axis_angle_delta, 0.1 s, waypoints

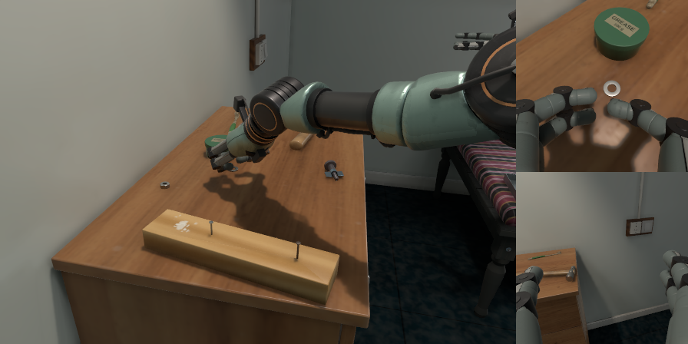R 625 -257 1171, 85 53 -7, 53 -85 1, 126, tips 0 -75 146, 12 74 147, -12 74 147. L 610 470 983, 72 -3 -69, -7 -100 -3, 10, tips 0 14 130, 12 -13 131, -12 -13 130. Camera -17 803 1311, 76 -48 -44, -53 -85 1

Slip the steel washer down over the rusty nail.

right position: -0.1 0.0 0.0; rotation: -0.14 -0.78 0.61 0.1
left position: 1.0 -0.7 -0.6; rotation: -0.08 1.00 0.00 5.5; gripper: 1.0; thumb: 0.0 0.0 0.0; index: 0.0 0.1 0.0; middle: 0.0 0.1 0.0
